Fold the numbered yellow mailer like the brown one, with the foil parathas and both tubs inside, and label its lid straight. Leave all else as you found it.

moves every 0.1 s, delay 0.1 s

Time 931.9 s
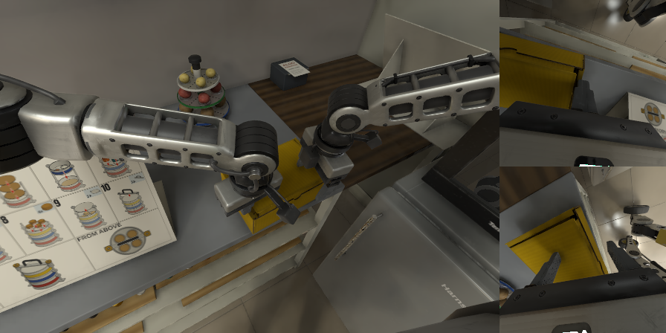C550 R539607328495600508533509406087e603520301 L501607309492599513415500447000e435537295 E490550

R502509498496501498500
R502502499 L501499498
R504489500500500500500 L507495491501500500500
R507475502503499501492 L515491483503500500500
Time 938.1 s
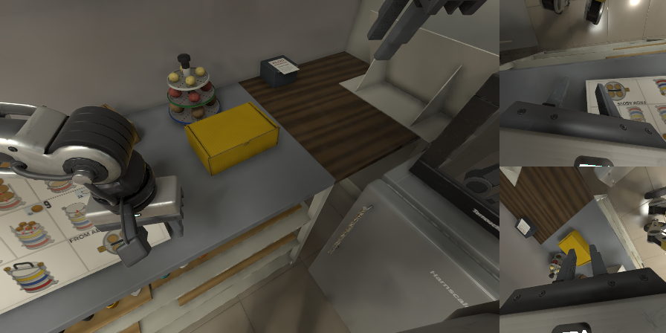C550 R547531329494594534508534406025e613498284 L465593289500600500402500482050e395522274 E490550

R501499498 L501500499 B467502437
L501500500 B464502431
B462503427
B462503427
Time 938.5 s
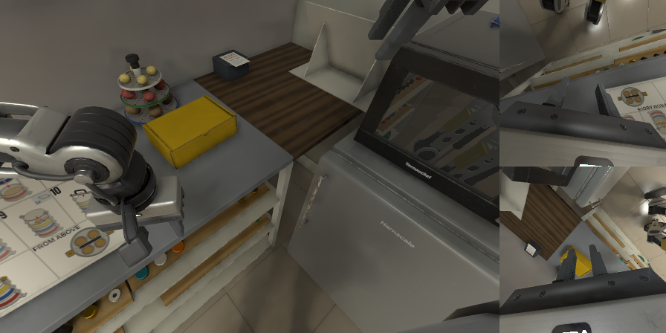C550 R547531329494594534508534406025e612498286 L465593289500600500402500482050e394522274 E490550

R500500500 B463503429
B465502434
B469502441
R499500500 B475501452
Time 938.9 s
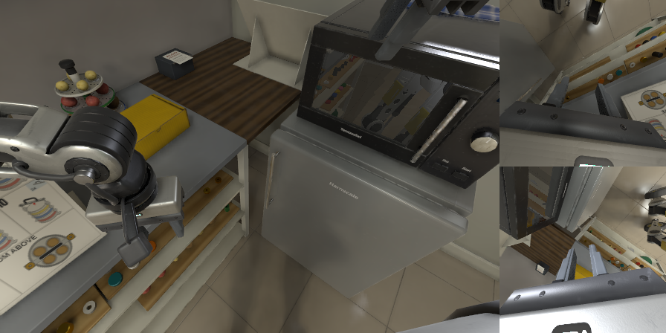C550 R547531329494594534508535407025e612498286 L465593289500600500402500482050e394522275 E490550

R498500501 B482501464
B489500478
B497500491
R499501501 L499500500 B507500494
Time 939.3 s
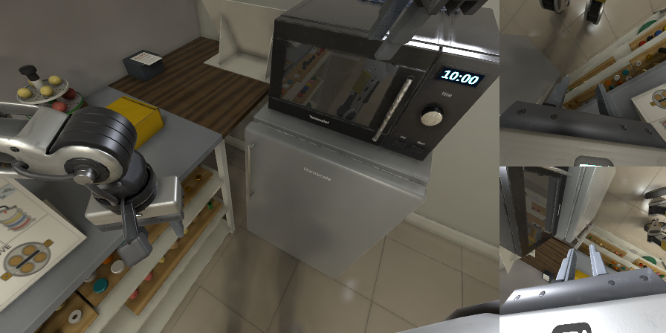C550 R547531329494594534508535407025e613498282 L465593289500600500402500482050e396522275 E490550

B518500486
R499501502 B529499475
R501501502 B539498465
B548498457
